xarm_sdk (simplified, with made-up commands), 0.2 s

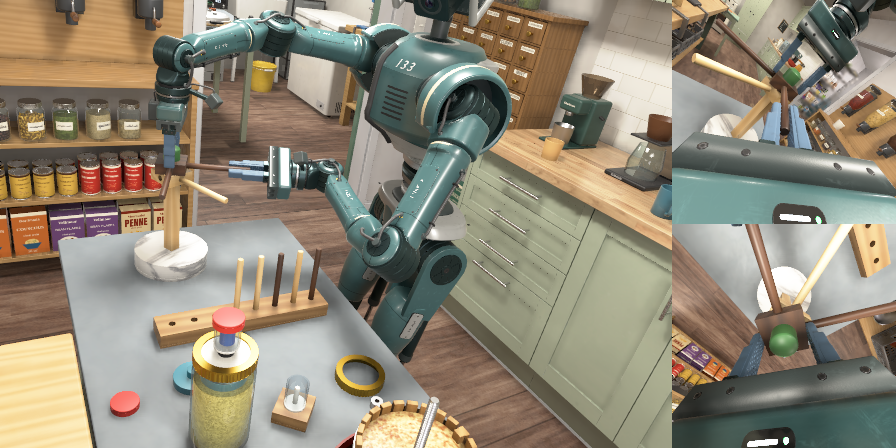R 585 11 1064, 0 0 -100, 17 98 0, 59. L 456 30 1045, 99 -14 -1, -12 -86 50, 11. Base. Camera 637 1122 1518, -33 -82 -46, -94 29 16
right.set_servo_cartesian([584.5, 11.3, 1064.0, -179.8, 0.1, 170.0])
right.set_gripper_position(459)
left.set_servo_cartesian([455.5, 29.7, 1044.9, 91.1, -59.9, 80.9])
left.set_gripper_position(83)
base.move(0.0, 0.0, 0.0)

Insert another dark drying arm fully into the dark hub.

right.set_servo_cartesian([580.5, 13.2, 1065.8, -179.8, -0.6, 169.8])
right.set_gripper_position(381)
left.set_servo_cartesian([454.6, 31.5, 1045.9, 91.1, -60.0, 81.0])
left.set_gripper_position(0)
base.move(-0.1, -0.1, 0.0)
